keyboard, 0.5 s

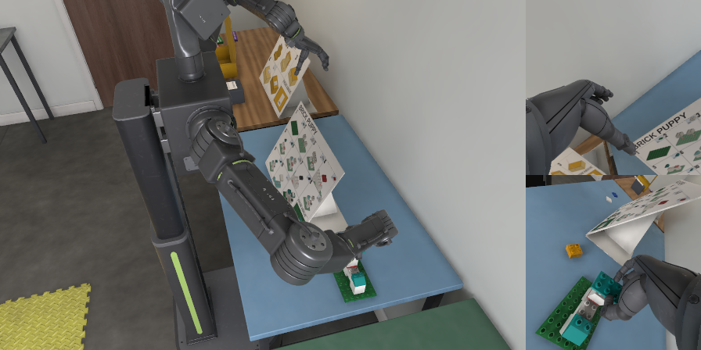R 205 918 691, -2 99 -12, -21 11 97, 17, tips 14 19 91, 14 59 91, 6 38 53, -8 35 48, -18 35 44. L 124 589 1169, 0 100 0, -97 0 -23, 81, tips 13 10 103, 18 -89 104, 3 -90 105, -11 -90 102, -24 -88 86. Base. Camera 1020, -4 66 75, 100 6 0

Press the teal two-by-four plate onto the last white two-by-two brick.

R> a1 f4 k1 e2 x16
